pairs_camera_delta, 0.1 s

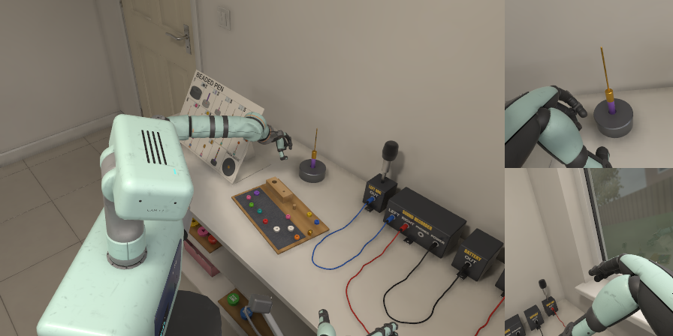R 150 224 594, 45 -13 89, 89 7 -44, 81, tips 13 -10 103, 18 89 104, 3 90 105. L 127 -49 1421, 47 79 39, -35 58 -74, 30, tips 13 -8 94, 13 -66 92, 5 -36 62. Base. Camera 981, 0 -79 -62

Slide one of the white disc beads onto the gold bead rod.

R: position x=+1 y=+0 z=+0 rotation rx=+0.0 ry=+0.0 rz=+0.1 | L: position x=-20 y=+43 z=-29 rotation rx=-1.0 ry=+4.5 rz=+2.3 grip=-12 thumb thumb_x=+1 thumb_y=-10 thumb_z=-3 index index_x=+0 index_y=+5 index_z=+0 middle middle_x=+0 middle_y=+0 middle_z=+1 | base forward=+0 left=+0 turn_left=+0.0
